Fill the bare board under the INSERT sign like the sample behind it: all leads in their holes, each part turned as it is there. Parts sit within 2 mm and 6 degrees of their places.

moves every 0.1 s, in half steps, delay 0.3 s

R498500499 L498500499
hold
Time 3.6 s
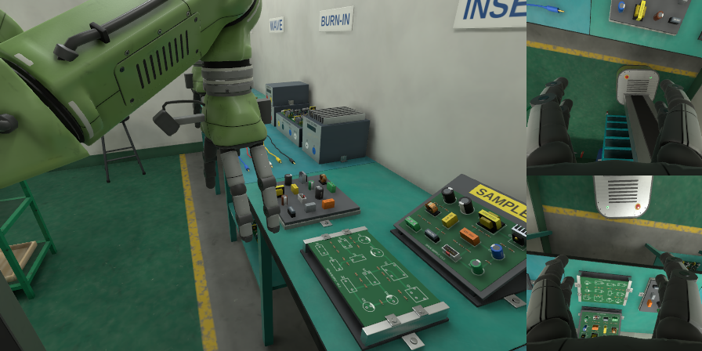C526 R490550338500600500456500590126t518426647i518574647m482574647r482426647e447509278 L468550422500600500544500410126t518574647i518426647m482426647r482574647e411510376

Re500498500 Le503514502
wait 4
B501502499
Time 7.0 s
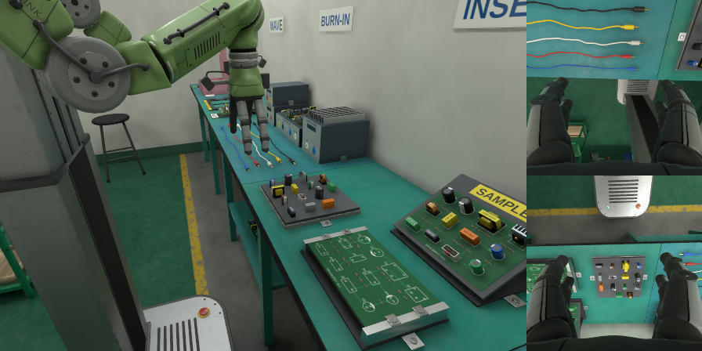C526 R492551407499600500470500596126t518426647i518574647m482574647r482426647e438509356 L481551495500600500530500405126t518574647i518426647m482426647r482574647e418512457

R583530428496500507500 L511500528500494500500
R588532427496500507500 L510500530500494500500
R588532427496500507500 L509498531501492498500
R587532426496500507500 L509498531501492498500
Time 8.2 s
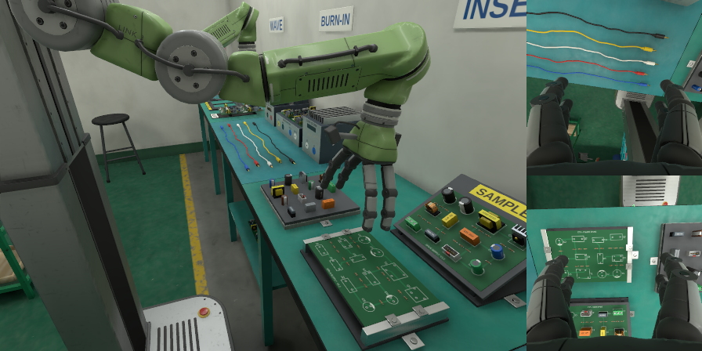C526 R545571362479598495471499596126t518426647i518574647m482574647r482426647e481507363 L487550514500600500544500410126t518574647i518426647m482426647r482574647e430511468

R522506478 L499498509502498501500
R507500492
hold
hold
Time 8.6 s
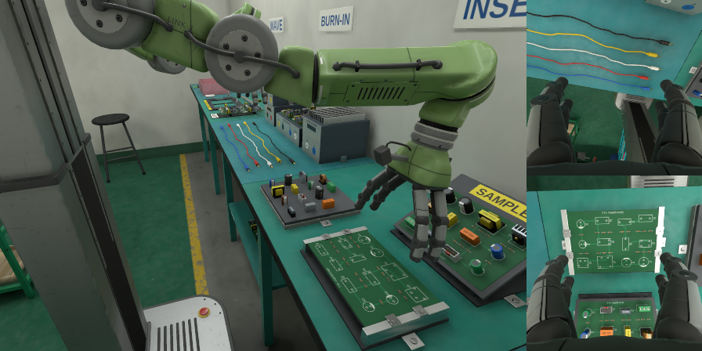C526 R556575352476597493471499596126t518426647i518574647m482574647r482426647e494504359 L488550518499600500546500411126t518574647i518426647m482426647r482574647e432510470

hold
R500500500
Le489452491
hold
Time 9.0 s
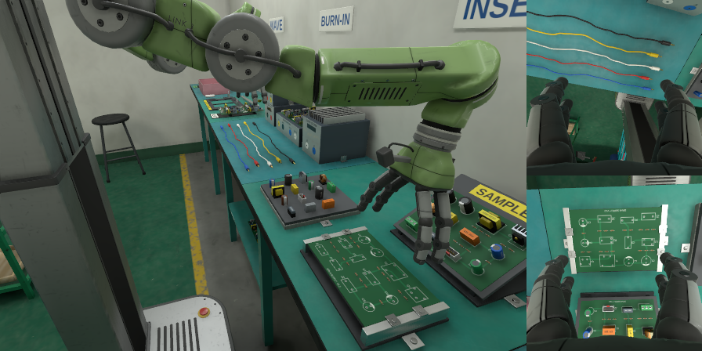C526 R556575352477597493471500596126t518426647i518574647m482574647r482426647e494504360 L488550518500600500546500411126t518574647i518426647m482426647r482574647e432510470

hold
R496498500 L494498499
R494496499
hold
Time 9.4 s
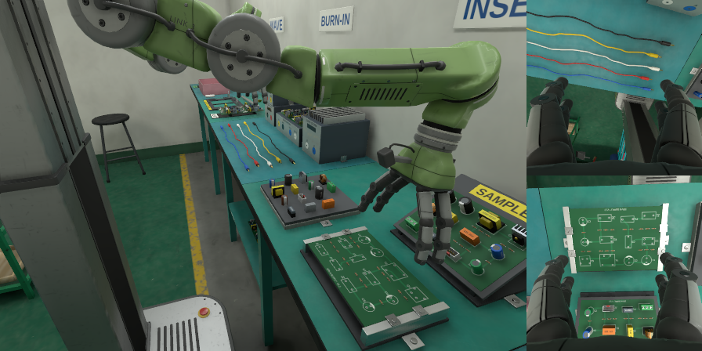C526 R557575352477597493471500596126t518426647i518574647m482574647r482426647e494504360 L488550518499600500546500411126t518574647i518426647m482426647r482574647e432510470

L498498499
hold
Le489452491
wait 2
R503498502501500498500
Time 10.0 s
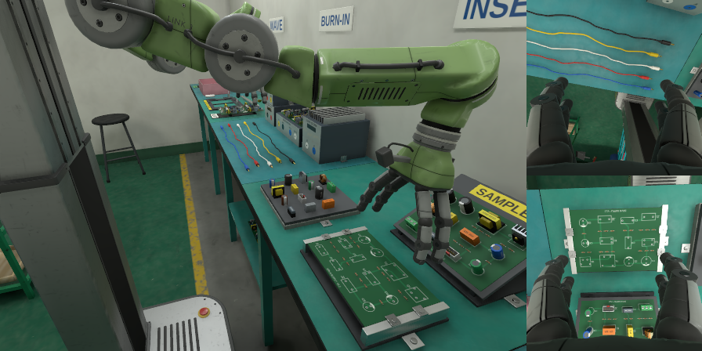C526 R556575352477597493471500596126t518426647i518574647m482574647r482426647e494504359 L488550518499600500546500411126t518574647i518426647m482426647r482574647e431510470

R516496505501500494500
R543490514505500484500
R567486524507500476500
R585484530508500467500
R594484533510500464500
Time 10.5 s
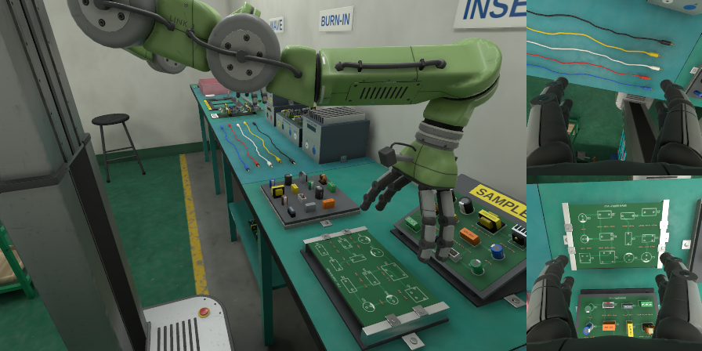C526 R559574353480598494471500596126t518426647i518574647m482574647r482426647e494504360 L488550518499600500546500411126t518574647i518426647m482426647r482574647e431510470

R590484533512500465500
R578484529510500468500
R552488518506500478500
R525492508504500486500
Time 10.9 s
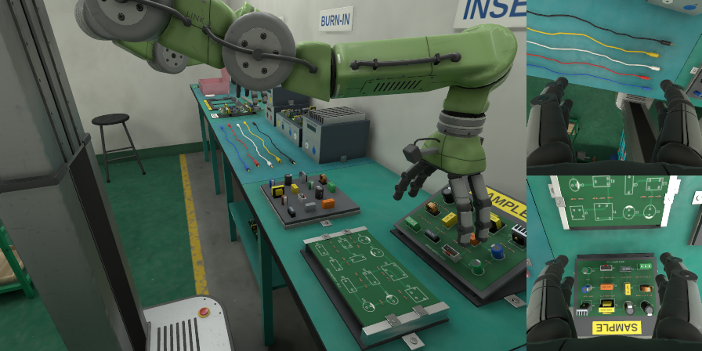C526 R581571361505600502471500596126t518426647i518574647m482574647r482426647e500503361 L488550518499600500546500411126t518574647i518426647m482426647r482574647e431510470

R508496502
hold
R497498501
R497500501
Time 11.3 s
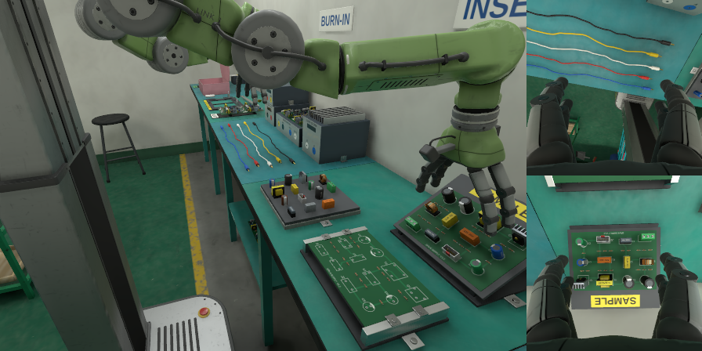C526 R589569364516599505470500596126t518426647i518574647m482574647r482426647e502503361 L488550518499600500546500411126t518574647i518426647m482426647r482574647e431510470

hold
hold
R492498505
R486498515499500502500
R469500535498500508500
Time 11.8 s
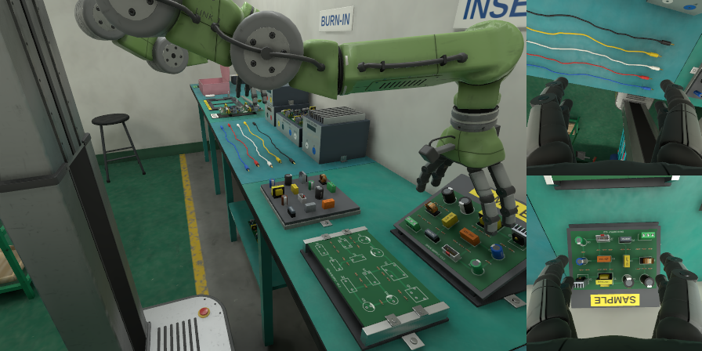C526 R589570364517599505470500596126t518426647i518574647m482574647r482426647e501503361 L488550518499600500546500411126t518574647i518426647m482426647r482574647e431510470

R453500558497500512500
R442500577496500514500
R435500585495500516500
R433500588495500516500
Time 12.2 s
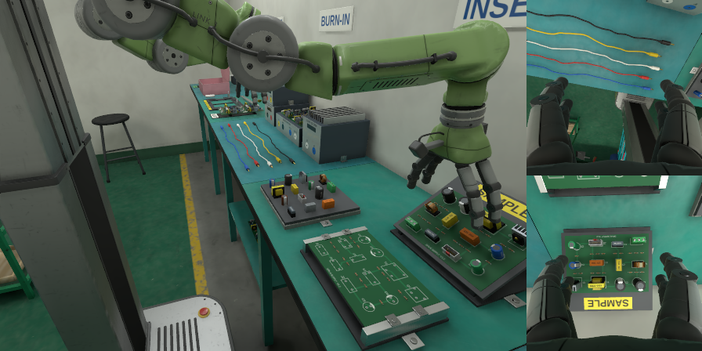C526 R583570371512599504471500596126t518426647i518574647m482574647r482426647e498505365 L488550518499600500546500411126t518574647i518426647m482426647r482574647e431510470

R432502590494500517500
R433502588496500519500
R432502585496500519500
R432502585497500517500
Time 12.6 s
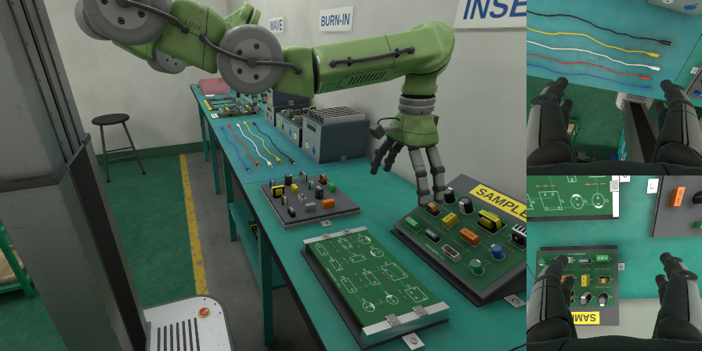C526 R569570390500600499471501596126t518426647i518574647m482574647r482426647e493507373 L487550518499600500546500411126t518574647i518426647m482426647r482574647e431510470

R434502586497500517500
R433508588496500519500
R435514585497500517500e502486543
R441520574498500515500
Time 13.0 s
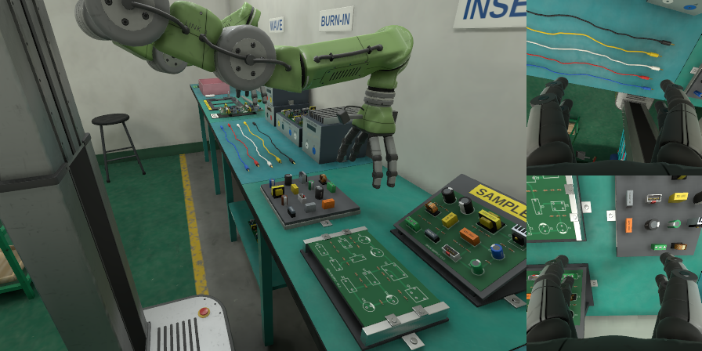C526 R554571409488599496471501596126t518426647i518574647m482574647r482426647e490506381 L488550518499600500546500411126t518574647i518426647m482426647r482574647e431510470

R451522562497500512500
R467518539
R484510516501500503500
R493504503
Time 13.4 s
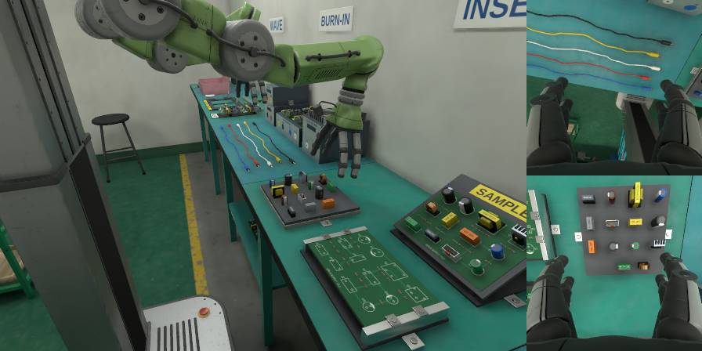C526 R541575425477597492471501596126t518426647i518574647m482574647r482426647e490504390 L488550518499600500546500411126t518574647i518426647m482426647r482574647e431510470

R497500498502500501500
hold
R499498497
hold
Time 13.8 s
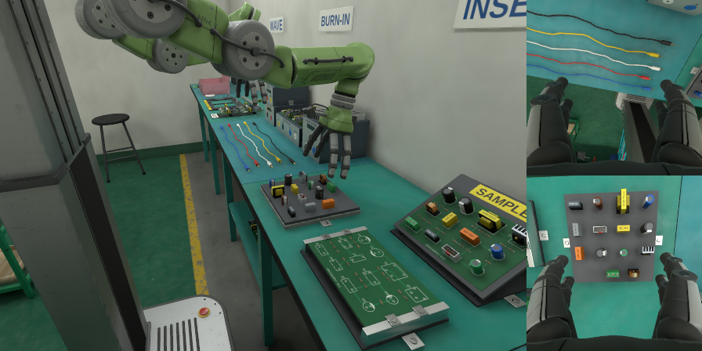C526 R539577428476597492471501596126t518426647i518574647m482574647r482426647e490505391 L488550518499600500546500411126t518574647i518426647m482426647r482574647e431510470

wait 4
R500498496
hold
hold
hold
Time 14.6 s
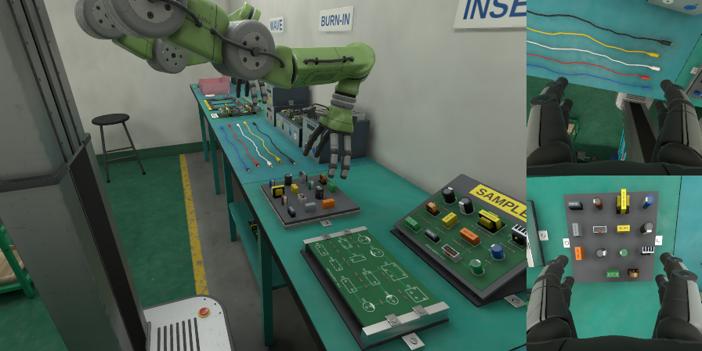C526 R539577428475597492471500596126t518426647i518574647m482574647r482426647e490505391 L488550518499600500546500411126t518574647i518426647m482426647r482574647e431510470

R494500499501496498500t500505500i500495500m500495500r500505500
R489500498502490497500t500511500i500489500m500489500r500511500
R479502497502476492500t500511500i500489500m500489500r500511500
R469502498504462489500t500509499i500489499m500489499r500511499
R462504498507450488500t500506500i500489500m500489500r500511500
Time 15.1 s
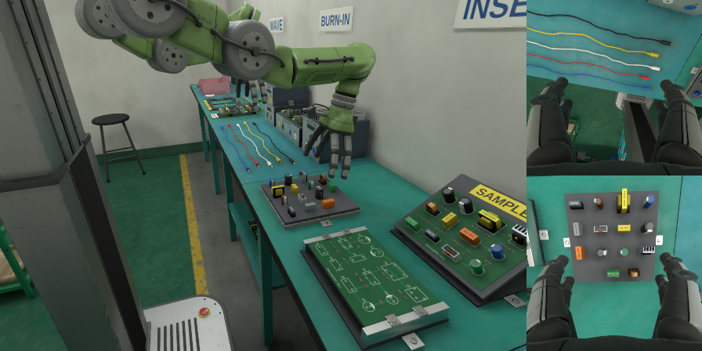C526 R539577427476597492468500595125t518430647i518570647m482570647r482430647e489505390 L488550518499600500546500411126t518574647i518426647m482426647r482574647e431510470

R459506499508446486500t500505500i500489500m500489500r500511500
R457508498511444486500t500506500i500488500m500488500r500512500
R457506498514444488500t500507500i500489500m500489500r500511500
R457506498515444490500t500508500i500489500m500489500r500511500
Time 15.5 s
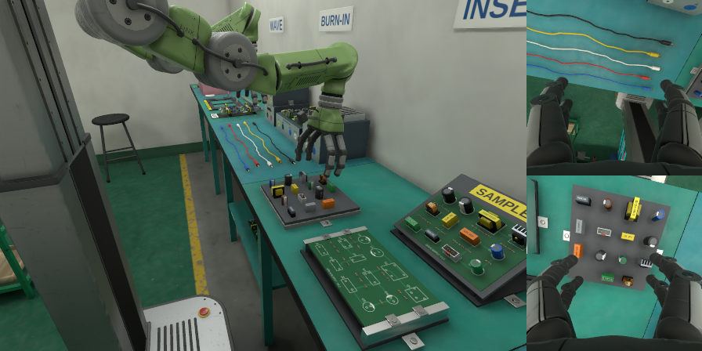C526 R533578427487599491441500581098t518442647i518555647m482555647r482445647e477511386 L487550518499600500546500411126t518574647i518426647m482426647r482574647e431510470

R458506496515446490500t500508500i500488500m500488500r500512500
R458508496517446491500t500509500i500488500m500488500r500512500
R458508496518444494500t500509500i500489500m500489500r500511500
R460506497516444496500t500509500i500495500m500495500r500505500
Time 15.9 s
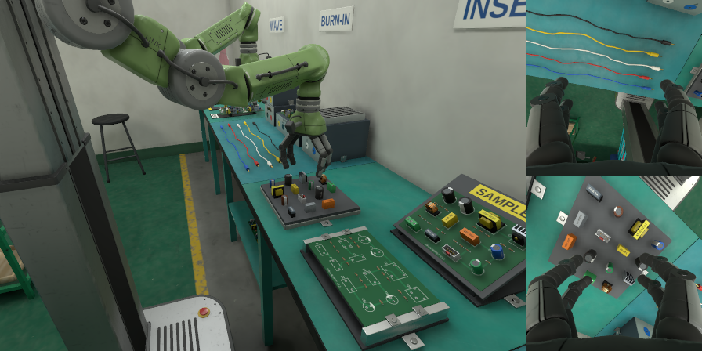C526 R524579427499600498413500550075t518451647i518541647m482541647r482459647e464516378 L487550518499600500546500411126t518574647i518426647m482426647r482574647e431510470

R460508497518446497500t500511500i500496500m500496500r500504500
R460510497519446500500t500505500
R463510496518448501500t500506499i500487497m500487497r500513497
R470514496513458501500t500502500i500499500m500499500r500501500
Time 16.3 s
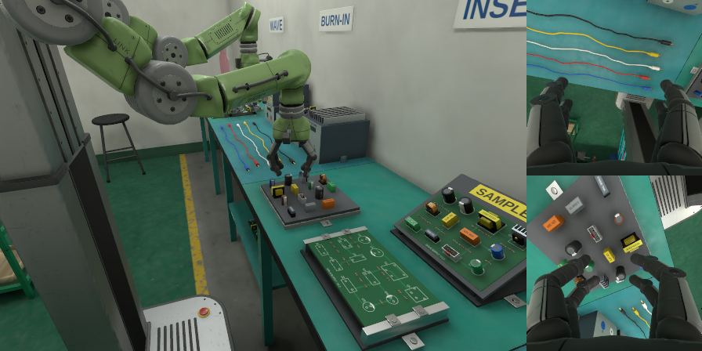C526 R515581427501599511400500510052t518462647i518531647m482531647r482469647e454519370 L487550518499600500546500411126t518574647i518426647m482426647r482574647e432510470

R479518497510470503500t500503499i500497499m500497499r500503499
R488514497505484503500t500503500i500505501m500505501r500495501
R495508497502494501500
R498504499
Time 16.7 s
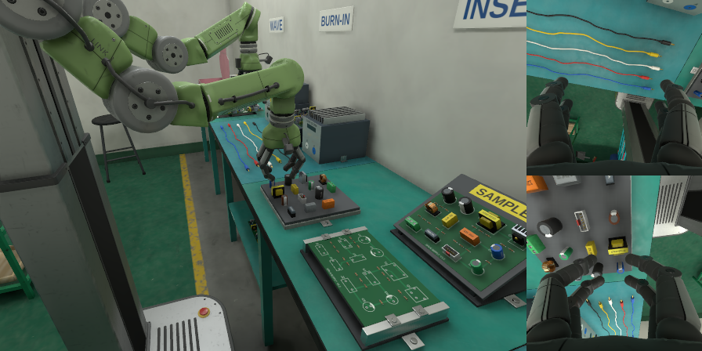C526 R508583427496598521402501478039t518469646i518523646m482523646r482477646e450520366 L487550518499600500546500411126t518574647i518426647m482426647r482574647e432510470

hold
R498498499
hold
hold
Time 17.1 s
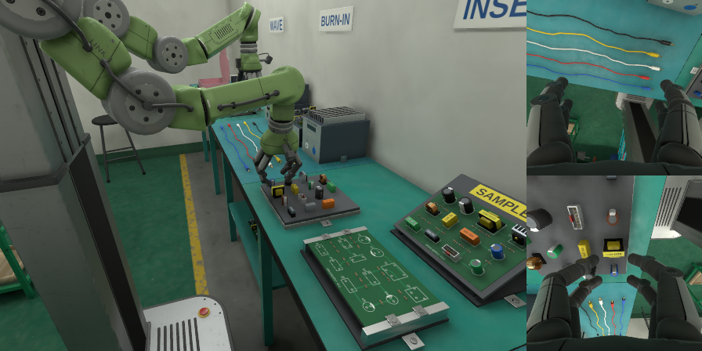C526 R507586427493597523404500470040t518472646i518528647m482528647r482472647e450520366 L488550518499600500546500411126t518574647i518426647m482426647r482574647e432510470

hold
R498500499
R497504501
R497510501
R497514501
R498518499
R499518497
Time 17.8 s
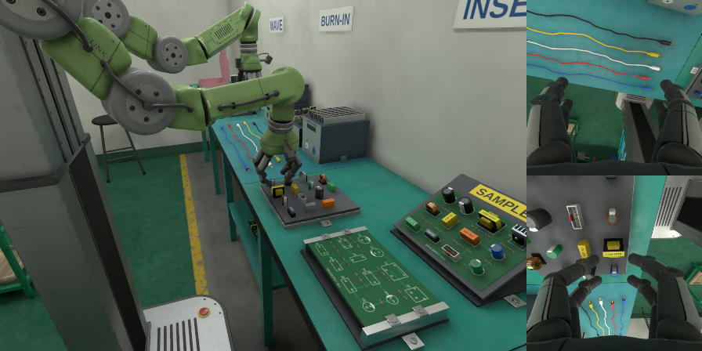C526 R507586427493597523404500470040t518472646i518528647m482528647r482472647e450521366 L488550518499600500546500411126t518574647i518426647m482426647r482574647e432510470

R499512497
R498506499
hold
hold
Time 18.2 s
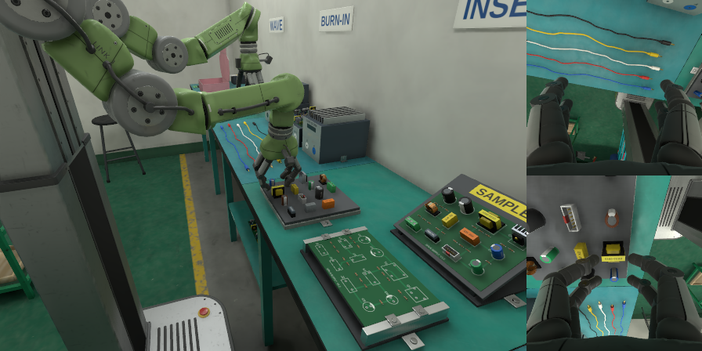C526 R507590427493597523404500470040t518472646i518528647m482528647r482472647e450521366 L488550518499600500546500411126t518574647i518426647m482426647r482574647e432510470

hold
Rt500504500i500495500m500495500r500505500
hold
Rt500504500
Rt500503500i500495499m500495499r500505499
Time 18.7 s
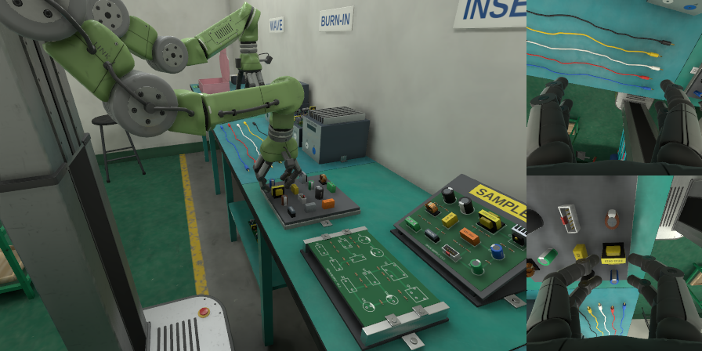C526 R507591427493597523404500471040t518472646i518528647m482528647r482472647e450521366 L487550518499600500546500411126t518574647i518426647m482426647r482574647e432510470

Rt500510497i500485495m500485495r500515495
Rt500517494i500475490m500476490r500524490
Rt500515495i500478492m500483493r500517493
Rt500513496i500482494m500495499r500505499
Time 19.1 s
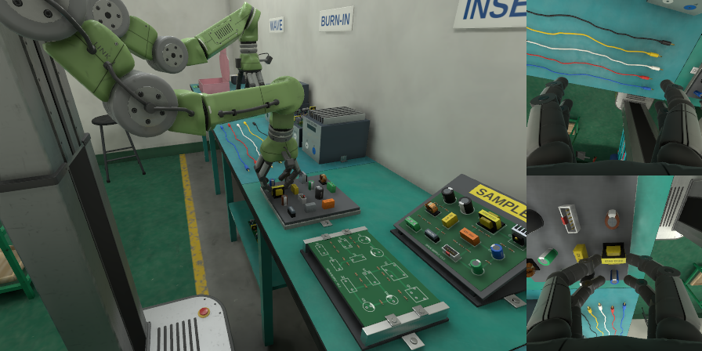C526 R507591427493597523404500471030t518476646i518522646m482518645r482482645e450521366 L488550518499600500546500411126t518574647i518426647m482426647r482574647e432510470

Rt500510498i500487497m500503503r500497503
Rt500507498i500491498m500506503r500494503
Rt500505499i500493499m500508503r500492503
R498496499t500503499i500495499m500508503r500492503
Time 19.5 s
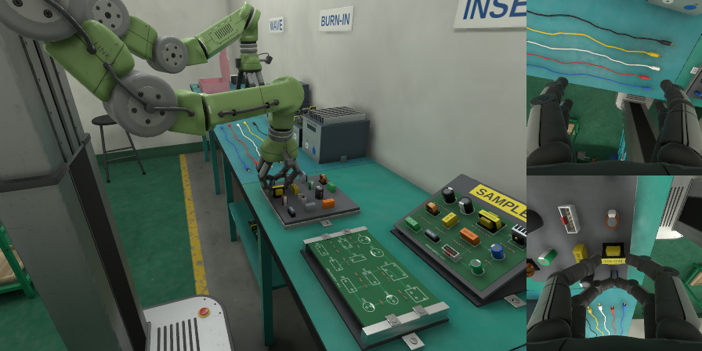C526 R507591427493597523404500471029t518477646i518522646m482507642r482493642e450521366 L488550518499600500546500411126t518574647i518426647m482426647r482574647e432510470

R498492499i500496499m500507502r500493502
R498478499t500502499m500505501r500495501
R498460496i500497499
R502450492500498500500t500502500m500503501r500497501
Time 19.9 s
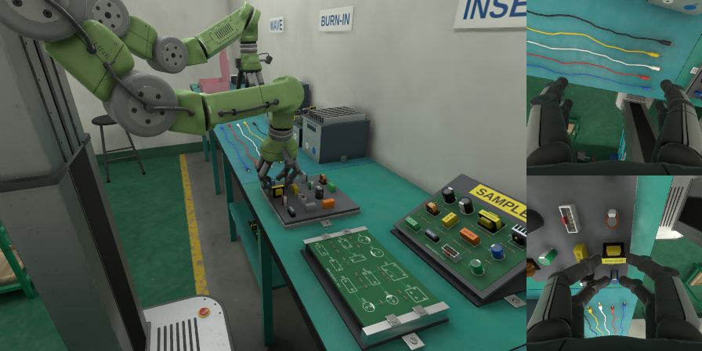C526 R507590427493597523404500471031t518477647i518523647m482516645r482484645e450521366 L488550518499600500546500411126t518574647i518426647m482426647r482574647e432510470

R509450482500490500500
R519460460500478500500t500503499i500495499m500499500r500501500
R538476434500464500500t500503499i500496499m500499500r500501500
R550490413500452500500i500497499
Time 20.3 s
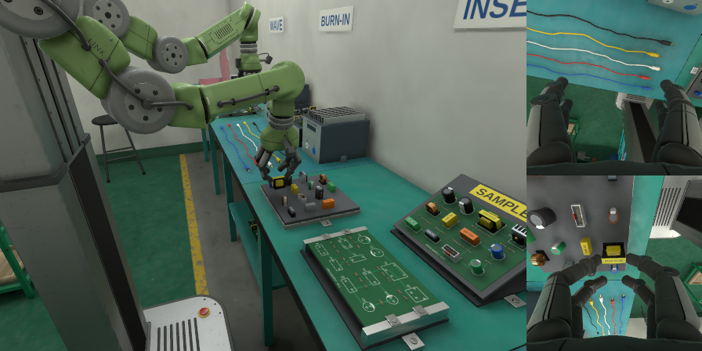C526 R508581426492597523405500468031t518476647i518523647m482520646r482480646e450519366 L487550518499600500546500411126t518574647i518426647m482426647r482574647e432510470

R556496403500446500500t500502499m500501500r500499500
R558496400500444500500
R556496399498444499500
R556496399498442499500i500496499
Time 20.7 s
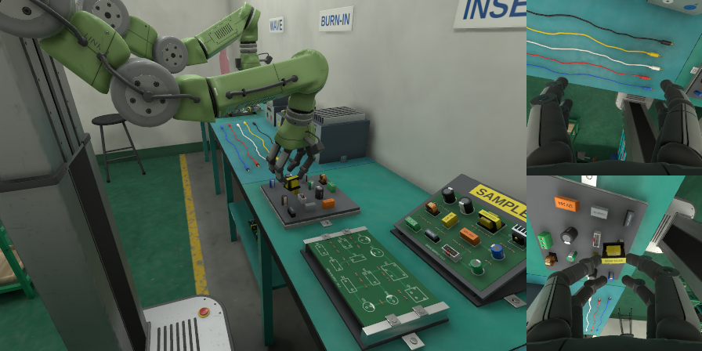C526 R518577409485597520421501439031t518476647i518523647m482519646r482481646e456516366 L488550518500600500546500411126t518574647i518426647m482426647r482574647e432510470

R556496399498442499500t500505499i500493498m500496499r500504499
R556496399498444499500t500506499i500491498m500494499r500505499
R555496398498444499500r500505499
R556496399498442499500t500505499i500493498m500499499r500501499
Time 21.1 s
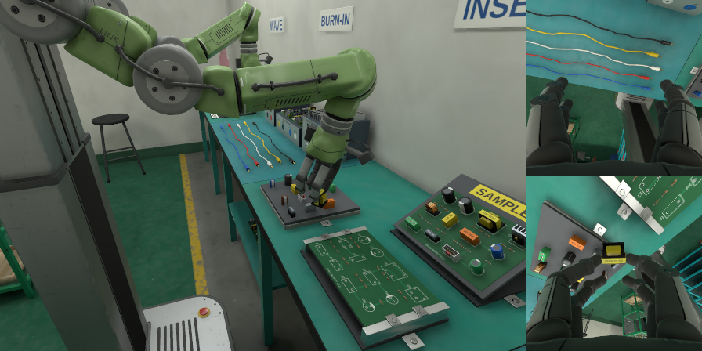C526 R530577387478597513453501412031t518476646i518523647m482519646r482481646e468511366 L488550518500600500546500411126t518574647i518426647m482426647r482574647e431510470

R556496399498442499500t500504499i500495499m500502500r500499500
R555496400497444498500t500503499i500496499m500504501r500497501
R553498404497446498500i500497499r500497501e560462478 Le502502501
R544506419499454497500t500502499m500503501r500497501
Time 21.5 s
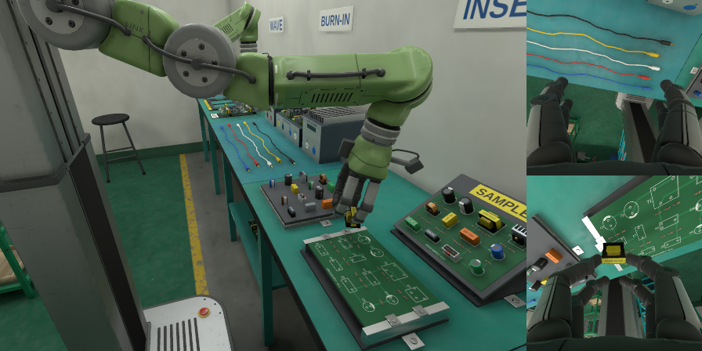C526 R543576365475597503493501400030t518477647i518523647m482516645r482484645e482504362 L488550518500600500546500411126t518574647i518426647m482426647r482574647e431510470

R531518444499468497500i500497499
R516532470498482499500m500502500r500498500
R504536489498492499500t500502500
R499532497i500496499m500499500r500500499
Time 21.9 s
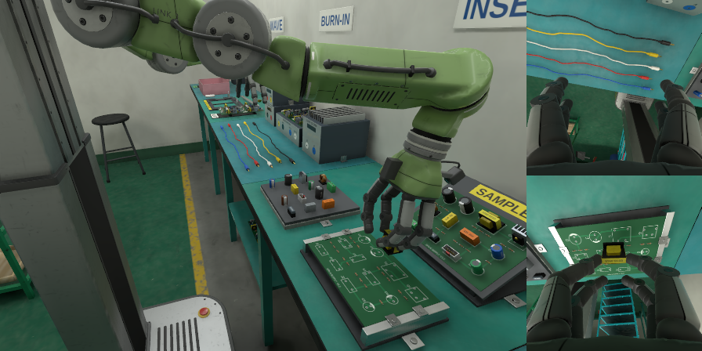C526 R552578348476597495526501403031t518476646i518523647m482519646r482481646e493499357 L488550518500600500546500411126t518574647i518426647m482426647r482574647e431510470

R499520502t500504499i500494498m500497499r500503499
R499508502
Ri500495499r500502500
Rm500500501r500500501
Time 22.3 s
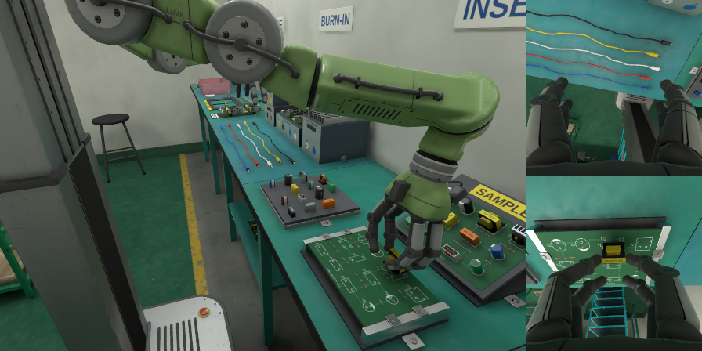C526 R554585346476597493529500404031t518476647i518523647m482519646r482481645e495501357 L488550518499600500546500411126t518574647i518426647m482426647r482574647e431510470

Ri500496500m500501501r500499501
Rt500502499i500497499m500502500r500498500
Rt500502500i500497499m500502500r500498500
hold
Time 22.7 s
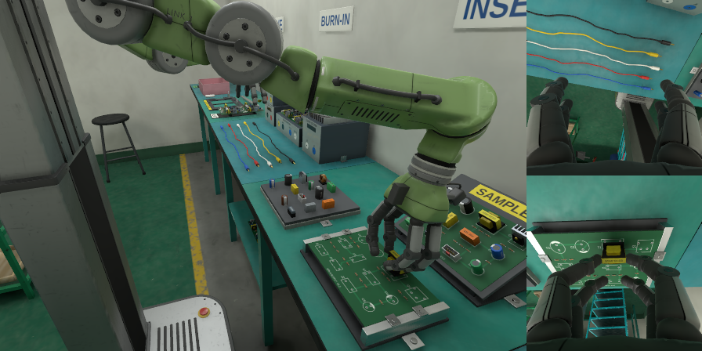C526 R554585346476597493529500404031t518477647i518523647m482518646r482482646e495501357 L488550518499600500546500411126t518574647i518426647m482426647r482574647e431510470

Ri500496499
hold
Ri500497499
hold
